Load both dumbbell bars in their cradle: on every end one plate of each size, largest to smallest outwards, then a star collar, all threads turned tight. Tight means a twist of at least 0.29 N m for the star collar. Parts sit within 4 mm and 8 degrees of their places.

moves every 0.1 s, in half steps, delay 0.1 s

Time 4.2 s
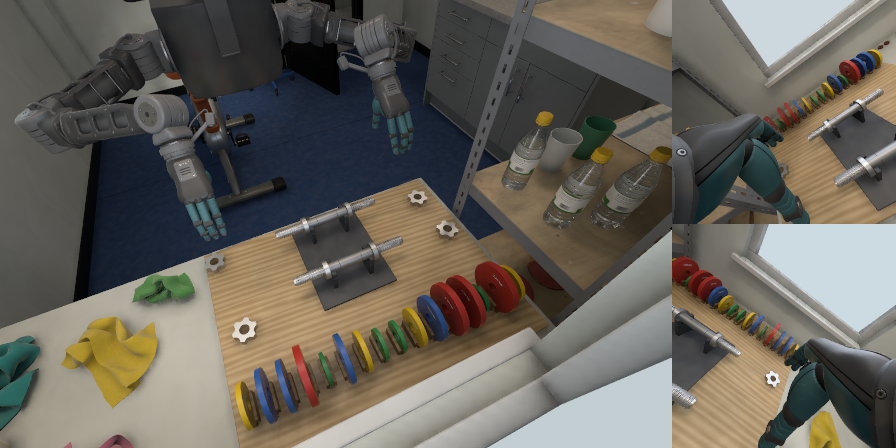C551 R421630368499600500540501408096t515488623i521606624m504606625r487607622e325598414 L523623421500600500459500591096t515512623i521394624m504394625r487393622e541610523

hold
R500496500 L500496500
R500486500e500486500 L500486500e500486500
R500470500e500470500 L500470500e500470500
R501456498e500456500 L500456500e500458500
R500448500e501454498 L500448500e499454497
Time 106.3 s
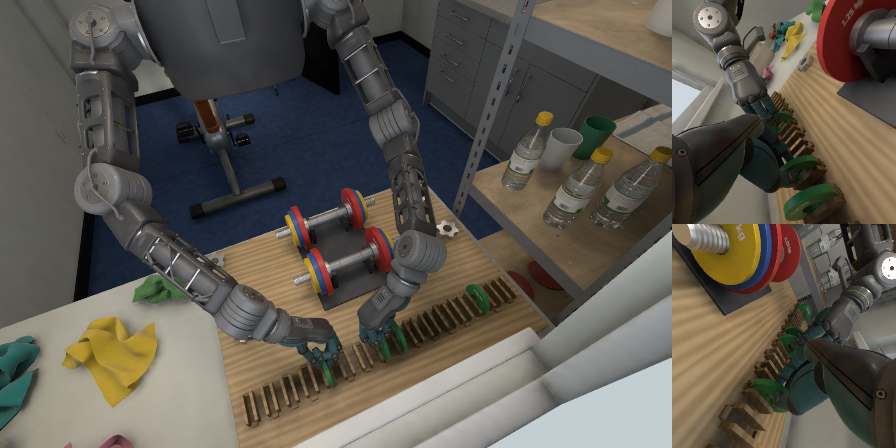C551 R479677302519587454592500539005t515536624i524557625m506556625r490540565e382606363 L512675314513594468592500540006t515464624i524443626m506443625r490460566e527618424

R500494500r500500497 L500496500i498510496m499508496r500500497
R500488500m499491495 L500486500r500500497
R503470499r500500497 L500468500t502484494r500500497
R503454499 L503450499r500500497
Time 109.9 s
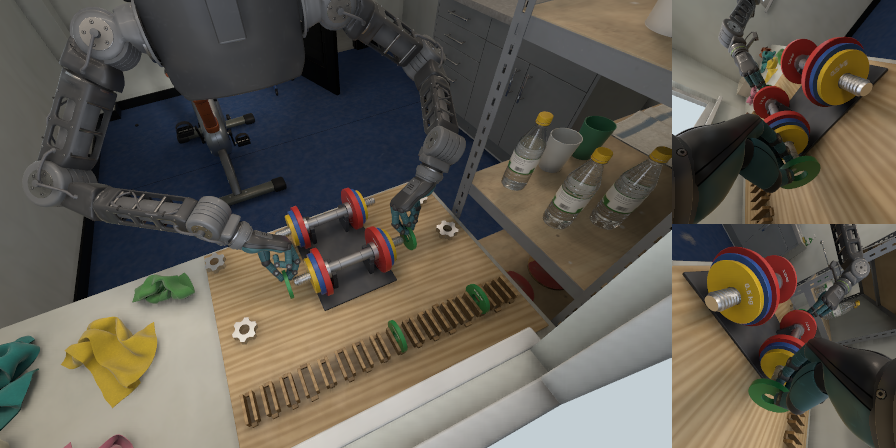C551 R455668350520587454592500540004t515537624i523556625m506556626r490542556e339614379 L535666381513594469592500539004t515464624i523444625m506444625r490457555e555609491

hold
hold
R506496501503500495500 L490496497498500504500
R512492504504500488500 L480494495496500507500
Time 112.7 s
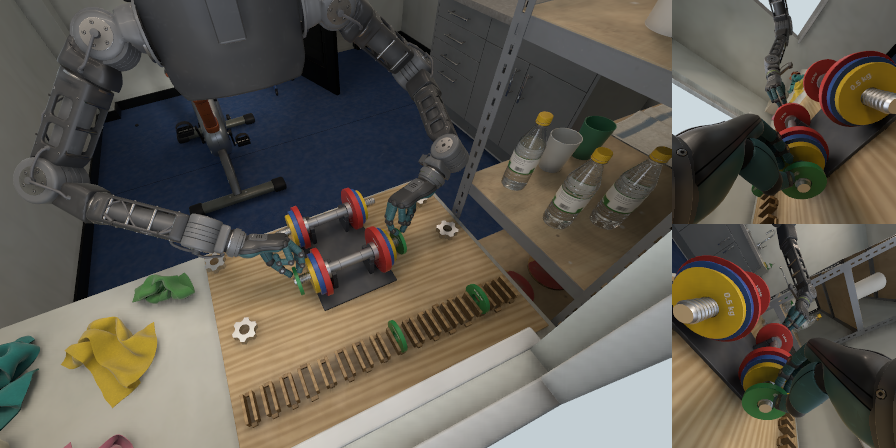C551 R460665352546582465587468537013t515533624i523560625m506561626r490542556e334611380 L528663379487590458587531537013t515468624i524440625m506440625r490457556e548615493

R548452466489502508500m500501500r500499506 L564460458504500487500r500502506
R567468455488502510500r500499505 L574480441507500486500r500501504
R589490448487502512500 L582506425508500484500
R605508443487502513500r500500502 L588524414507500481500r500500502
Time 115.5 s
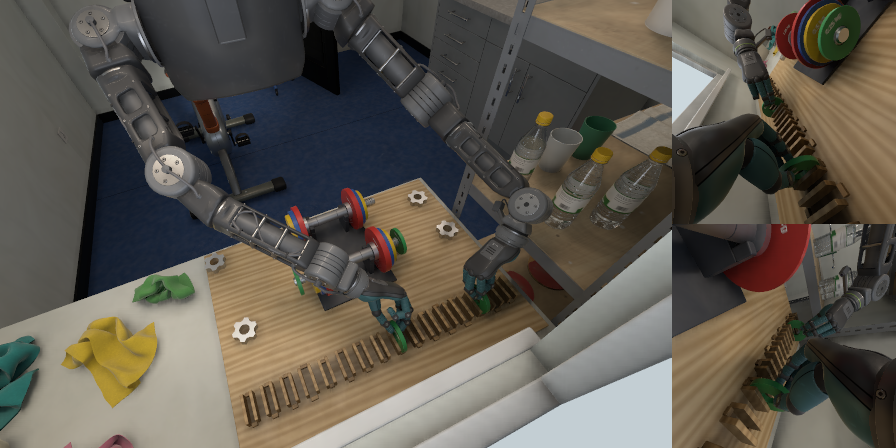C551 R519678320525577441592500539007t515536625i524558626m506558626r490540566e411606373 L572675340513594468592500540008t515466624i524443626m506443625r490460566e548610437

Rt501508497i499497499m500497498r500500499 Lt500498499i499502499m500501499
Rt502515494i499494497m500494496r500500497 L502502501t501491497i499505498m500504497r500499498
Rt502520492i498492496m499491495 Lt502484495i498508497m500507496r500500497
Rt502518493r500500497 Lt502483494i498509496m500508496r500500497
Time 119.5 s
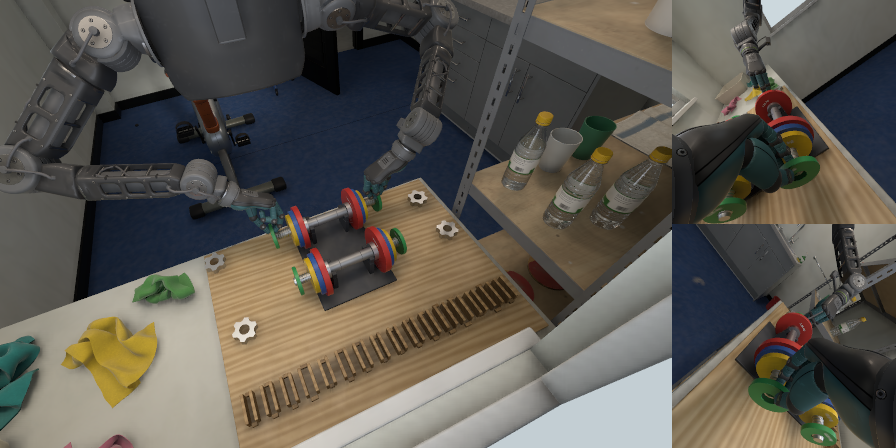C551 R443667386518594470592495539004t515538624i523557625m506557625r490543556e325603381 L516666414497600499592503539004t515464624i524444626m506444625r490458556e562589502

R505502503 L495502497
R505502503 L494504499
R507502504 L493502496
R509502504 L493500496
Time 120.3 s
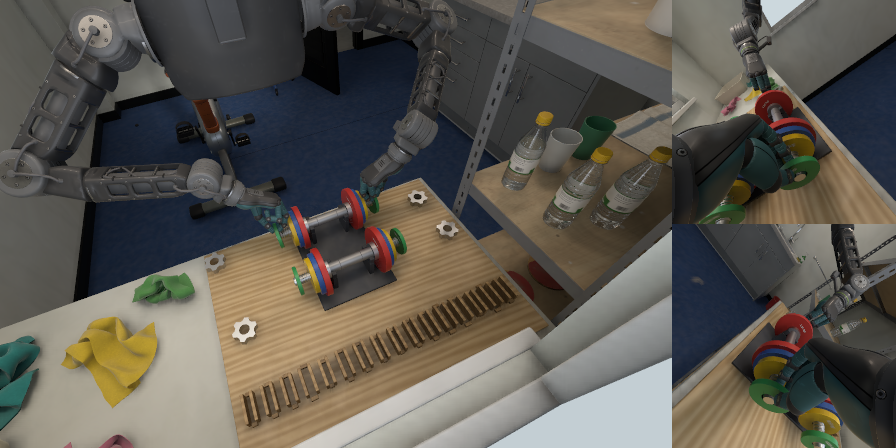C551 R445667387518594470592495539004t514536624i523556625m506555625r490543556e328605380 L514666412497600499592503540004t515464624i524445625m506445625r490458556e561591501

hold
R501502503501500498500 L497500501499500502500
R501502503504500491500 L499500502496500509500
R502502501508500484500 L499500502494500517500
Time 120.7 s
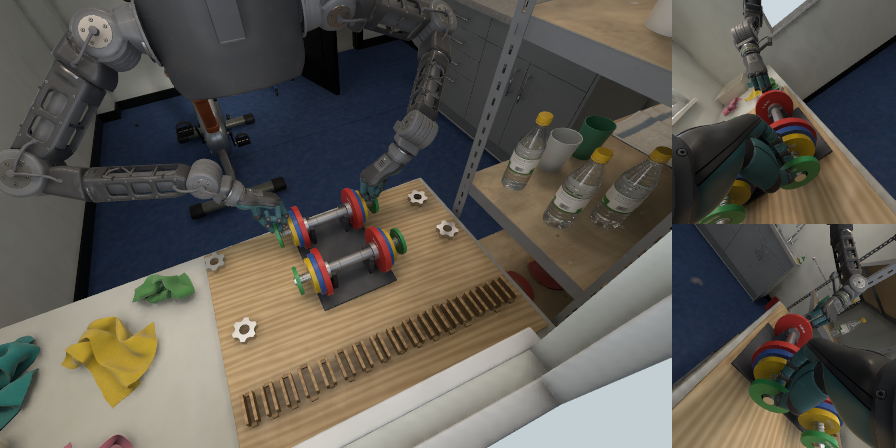C551 R445667387519594471592493539004t514536624i523556625m506555625r490543556e328605380 L514666412496600498592504540004t515464624i524445625m506446625r490457556e561592501

R499504502510498476500 L501500503490500524500
R499506502512500472500t500514495i499494498m500495497 L502502501488500528500t501487496i498506498m500505498
R499506502511500474500t500505499i500498499m500498499 L502504501489500526500t501496499i499502499m500502499
R500504500509500478500t501498500i500501500m500500499 L502504501492500521500t500501500i500499500m500500499
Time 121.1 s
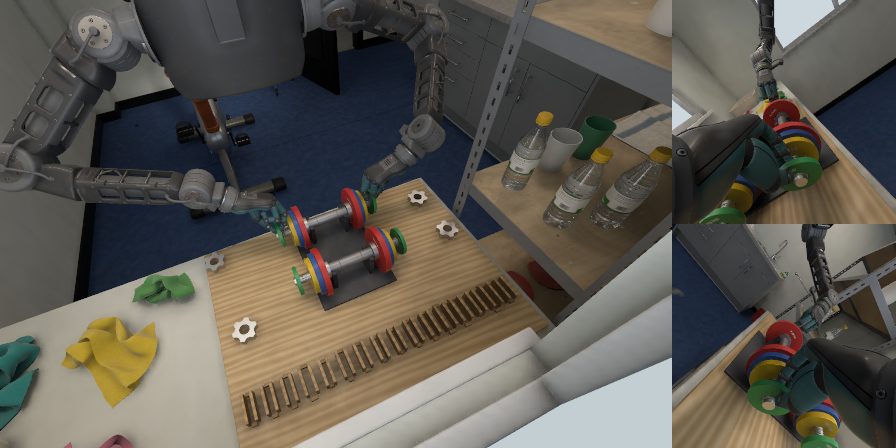C551 R446667388535591477589475538004t513537624i523556625m506557625r490543556e324603382 L514666412479597491589523539004t514464624i524445625m507444626r490457556e557595506

R500504500506500487500t501496500i500503500m500502499 L502504501494500513500t500504500i501497500m500498499
R500498500503500495500t501495500i500505500m500504500 L502498501t500505500i500495500m500496500
R496474503t501494500i500507500m500506500r500498504 L505472503t501506500i500492500m499492500r500502504
R490448506i500505500m500508501r500497506 L507446504t501503500i500494500m499491500r500503506
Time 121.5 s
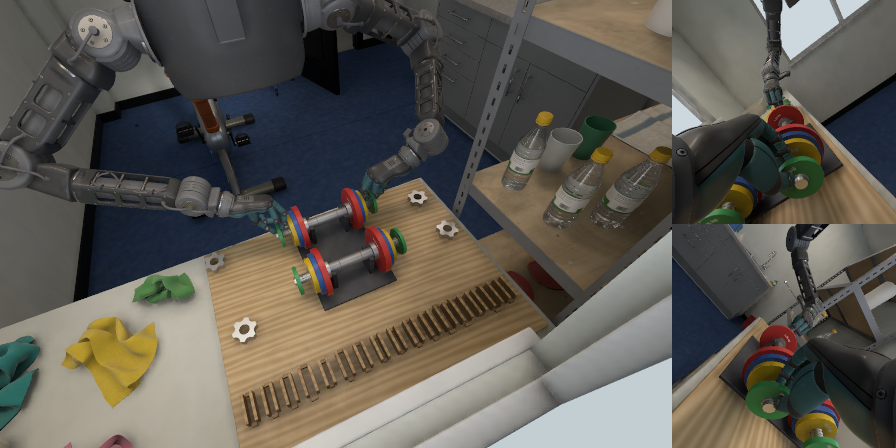C551 R446667388542589481587467537012t514532624i523560625m506559625r490543556e322601382 L514666412472595488587531538013t514469624i524441625m507441625r490457556e554599508

R488432505t501498500m500505500r500498508 L507432504i500497500m500495500r500502507e515460510
R492434503i501500500m500501500 L505434503m500500501r500501505
R497456501m500499500r500500504 L502456501m500502500r500500504
Rt500501500
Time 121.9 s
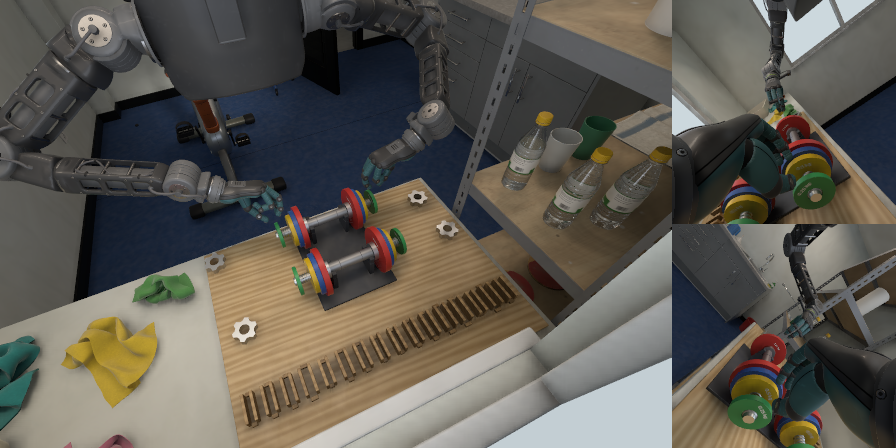C551 R444656389542589480587467537021t515529624i523564625m506565625r490540564e318595383 L515655413472595488587531538020t515471624i524436625m506434625r490460564e556592510

Rm500499500
hold
hold
Lt499504502i499494502m500503498
Lt500516503i498480503m499515486
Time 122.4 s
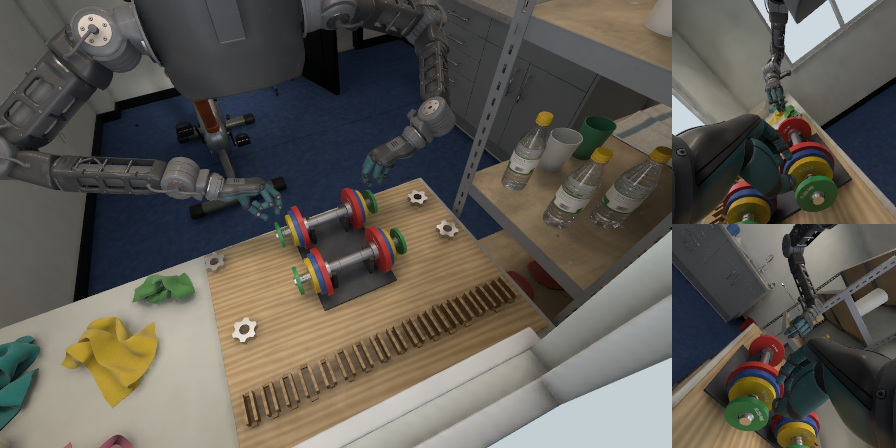C551 R444654389542589481587467537019t515530624i524564625m506564625r490540566e318594382 L515652413472595488587531538020t515471624i524436625m506436625r490460566e556592511

Lt500529501i496468501m499520468
Lt500534498i493468497m500513461
Lt500526496i494479495m501503469
Li495491497m501500484
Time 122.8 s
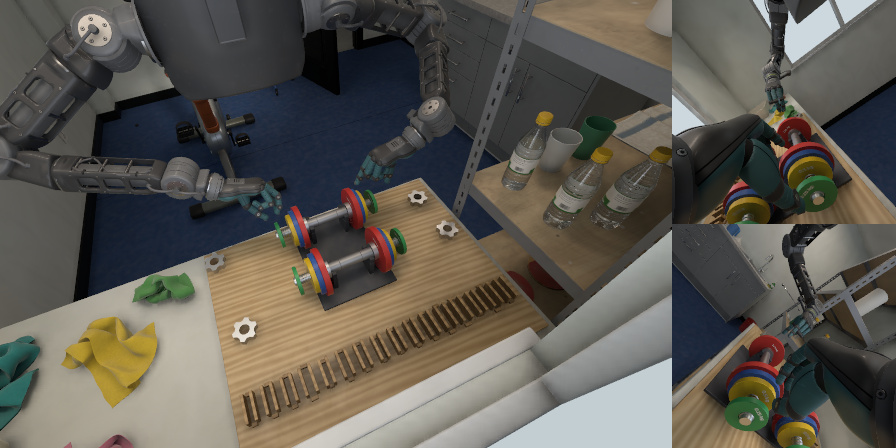C551 R444654389542589481587467537019t515530624i524564625m506564625r490540566e318594382 L515652413472595488587531538060t515504625i518400626m505456586r490460566e556592511

Lm501501492
Li499497499m500501496
hold
Rt500499500i500502501
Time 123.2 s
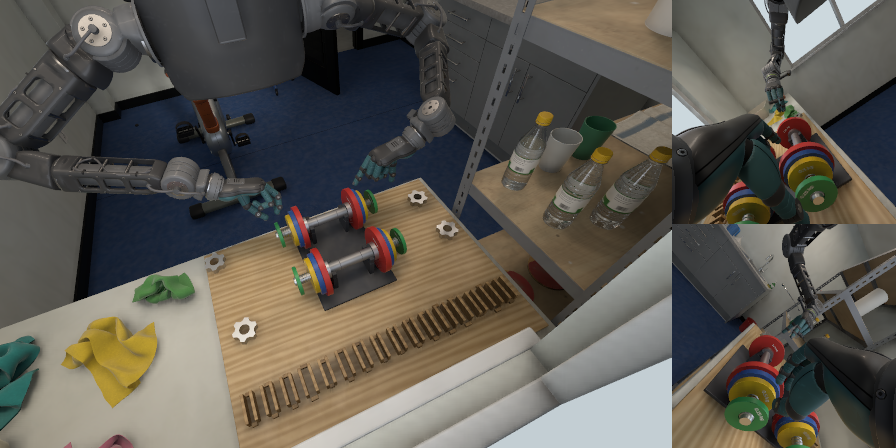C551 R444654389542589481587467537019t515530624i524564625m506564625r490540566e318594382 L515652413472595488587531538072t515512623i515395624m506456574r490460566e556592511

Rt500491502i499511503m499492494
Rt500477502i497525502m499482479
Rt500468500i494533499m500482464
Rt501468497i495528496m502490463
Rt500479496i494517496m501497473
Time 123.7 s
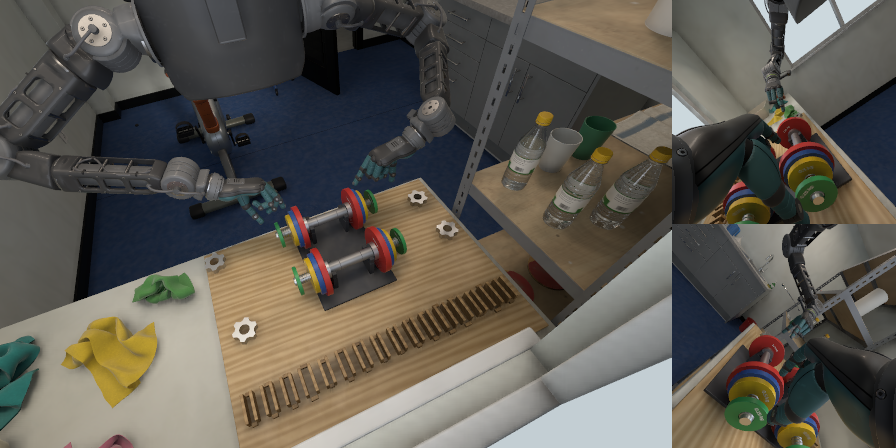C551 R444654389542589481587467537044t515508627i521589628m505546602r490540566e318594382 L515652413472595488587531538072t515512623i515395624m506456574r490460566e556592511

Rm500500487
Rt500497499m500500495
Rm500500498
R499500497t500506501i500497501 L503500499t500494501i500503501
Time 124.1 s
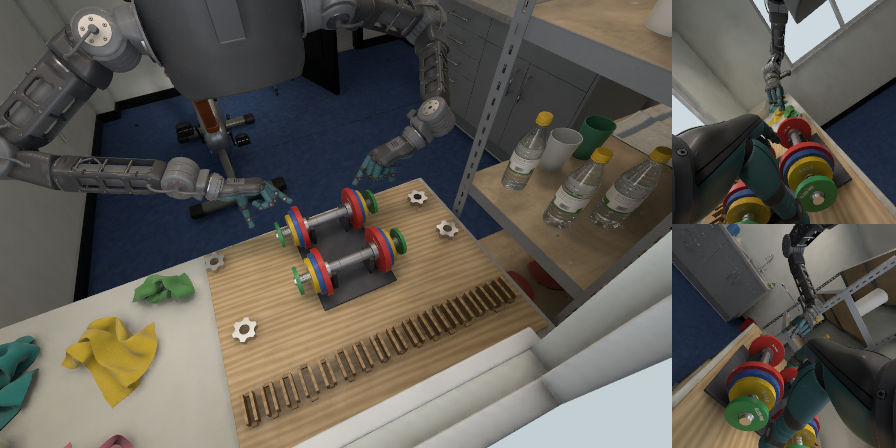C551 R444654389542589481587467537072t515488623i515606624m506544575r490540566e318594382 L515652413472595488587531538072t515512623i515395624m506456574r490460566e556592511

R496508482504512502500t500517502i500488502 L513506497502486501500t500483502i500511502
R491518460509526504500t500516501 L526514493502468501500t500484501i500511501
R486530435516546508500t500506501i500491501 L540524491500448500500t500495501i500511501
R484538411521560511500t500504500i500493500m500500499r500500499 L554530487500432500500t500496500e449512557
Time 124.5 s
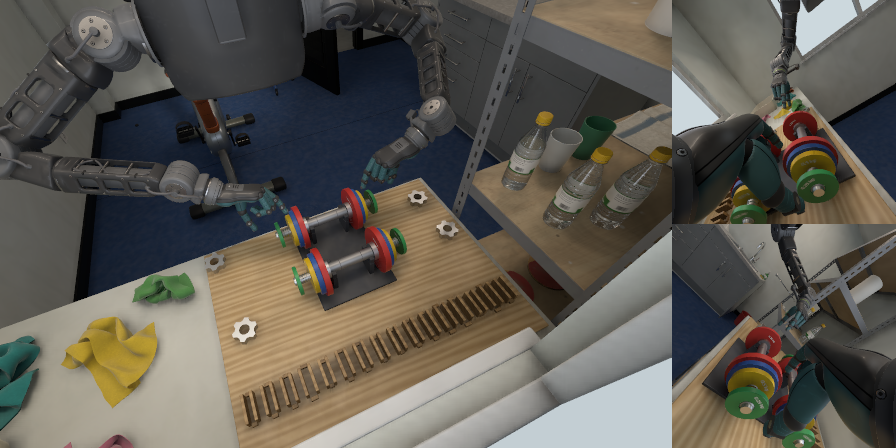C551 R443656384538590480591468526050t515504625i515594626m506544574r490540566e317596384 L518654412473595484581531550050t515497625i515406626m506456574r490460566e554593513

R479546398523568512500t500502500i500497500m499500500r500501500 L562534484501422498500i500501500e443514556
R479548391523572512500i500497499m500500501 L564534483501420498500i500502499e432528551
R478546393523572512500t500503500i500496500m501500500 L560532483498422499500e437530540
R479544395523570512500t500500499i500499500m501500500 L558532482498424499500t500494500i500505500e447526530
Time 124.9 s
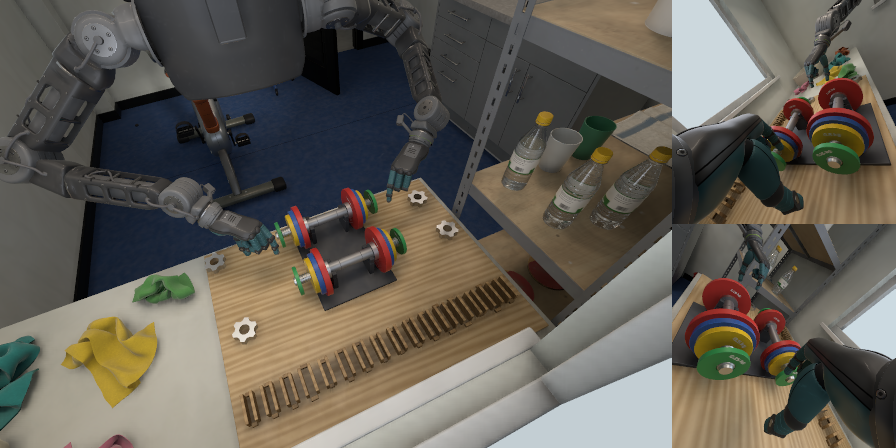C551 R439664366522596481595474483046t515505625i515589626m506543574r490541566e318605391 L529660408483595475550530581047t515495625i515410626m506456574r490460566e542597524

R481542399521566511500r500499500 L556530481501426498500t500500499i500501500e430550519
R482540402520562510500t500499500 L552528481501430498500t500501500e387590506
R479540407520560510500 L550530480498430499500t500503500e354616487
R480540410520558510500 L550534480500428500500i500499500e351612463
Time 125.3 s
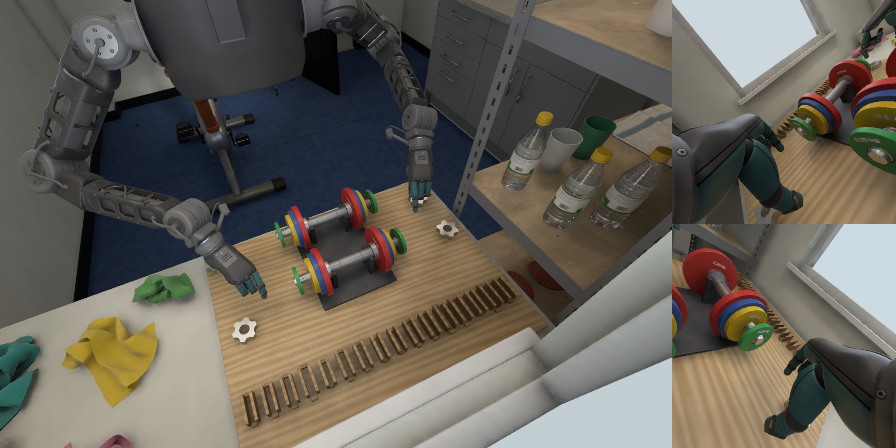C551 R434674343507599491575489434045t515505624i515588626m507544574r490540566e326615392 L543667405500595470498530595044t515494624i515412625m506456574r490460566e527607528

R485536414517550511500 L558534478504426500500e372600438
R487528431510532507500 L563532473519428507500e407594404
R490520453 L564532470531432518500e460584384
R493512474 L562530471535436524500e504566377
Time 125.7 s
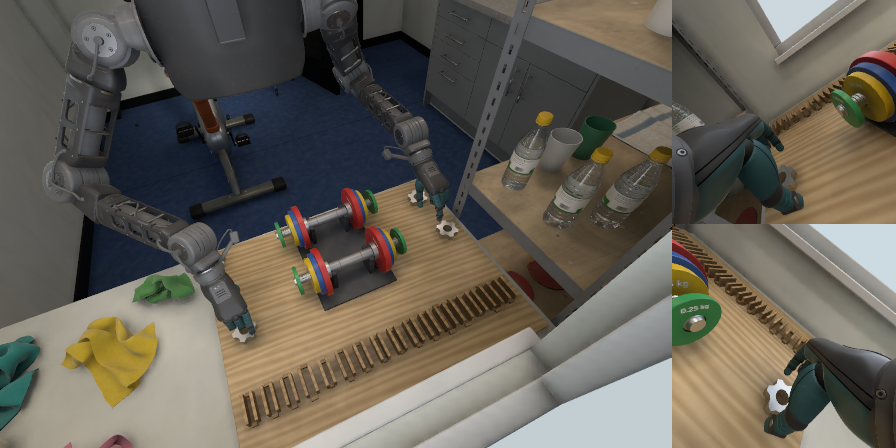C551 R430681328500600501553501415045t515506625i515588626m507544574r490540566e337621390 L555674401509597480451522584046t515495624i515412625m506456574r490460566e503628517

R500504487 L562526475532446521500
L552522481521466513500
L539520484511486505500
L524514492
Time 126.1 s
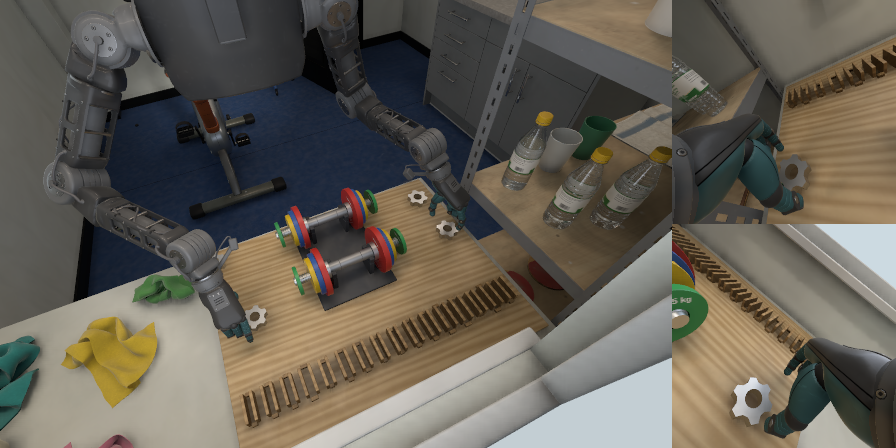C551 R430682325500600500553500415045t515506625i515588626m507544574r490540566e338621389 L566680397500600499426501567046t515495624i515412625m506456574r490460566e505638495

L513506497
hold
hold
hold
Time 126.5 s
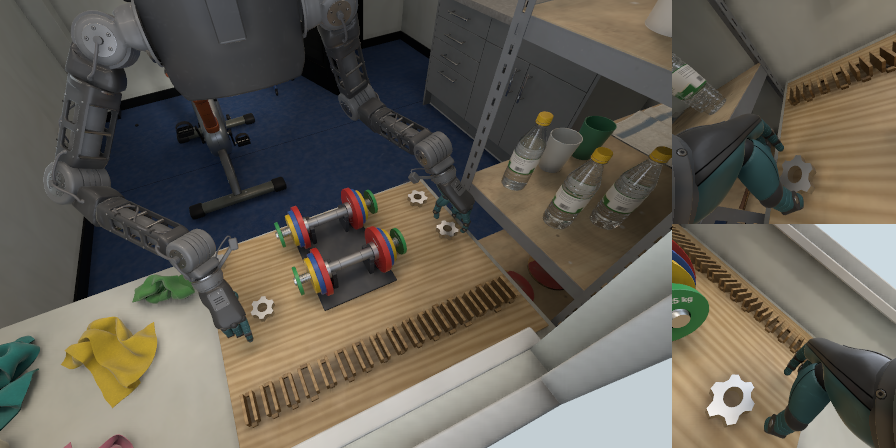C551 R430682326500600500553500415045t515506625i515588626m507544574r490540566e338621389 L569681396500600500425500567046t515495624i515412625m506456574r490460566e507638493

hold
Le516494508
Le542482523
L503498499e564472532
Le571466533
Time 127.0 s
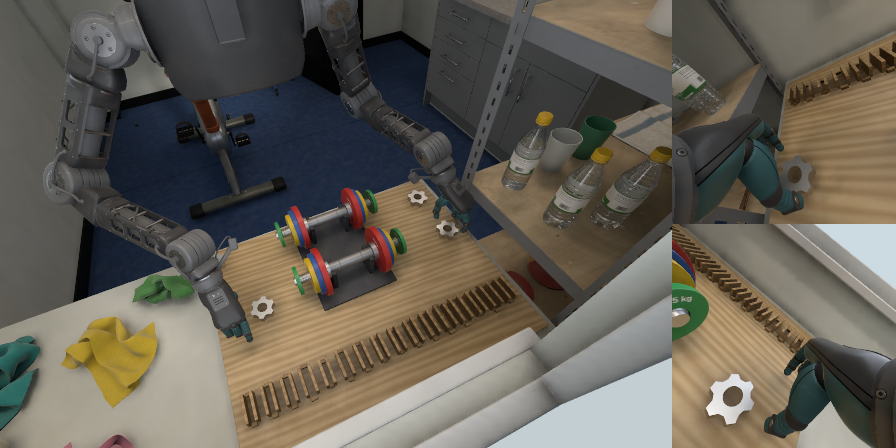C551 R430682326500600500553500415045t515506625i515588626m507544574r490540566e338621389 L568681396500600500425500567046t515495624i515412625m506456574r490460566e510637495

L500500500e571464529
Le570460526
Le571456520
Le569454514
